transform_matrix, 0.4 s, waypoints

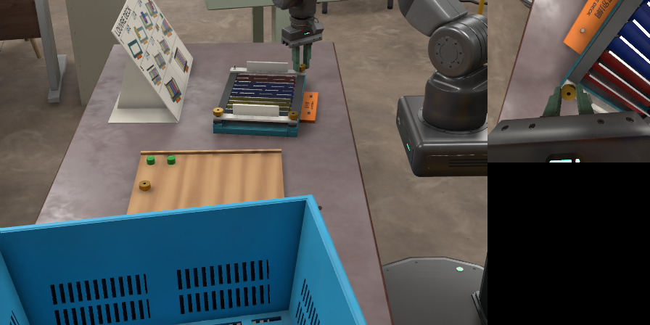R 393 -436 64, 0 0 -100, 85 53 0, 24. Base. Camera 516 1531 951, 2 -85 -53, -100 -1 -2
matrix: -0.526 0.850 -0.001 0.393 0.850 0.526 -0.002 -0.436 -0.001 -0.002 -1.000 0.064; gripper: 0.024
base: 0.000 0.000 0.000

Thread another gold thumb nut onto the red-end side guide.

matrix: 0.262 0.965 -0.002 0.392 0.965 -0.262 0.001 -0.436 0.001 -0.002 -1.000 0.063; gripper: 0.000
base: -0.001 0.000 0.000
